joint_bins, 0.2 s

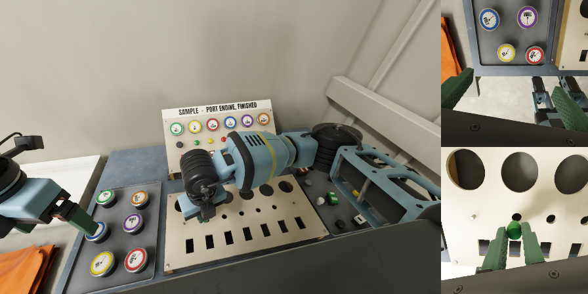R joints 87 17 -90 115 -104 91 82, 325 -14 959, 1 0 -100, 26 -97 0, 20. L joints 97 62 -67 139 104 -104 64, 286 250 1120, -1 0 -100, -24 -97 1, 110. Torso joints 504. Base. Head -11 44. Camera 113 -16 1433, 71 -14 -69, -20 -98 0

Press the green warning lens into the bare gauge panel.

128 128 128 128 128 128 128 20 128 128 128 128 128 128 128 255 128 128 128 128 128 128
